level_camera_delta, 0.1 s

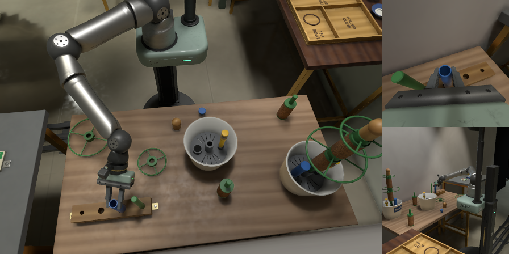R -252 836 126, -13 60 -79, -99 0 16, 29. Camera 980, 1 89 45, 100 -1 0

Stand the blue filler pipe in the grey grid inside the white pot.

R500496500500500500490
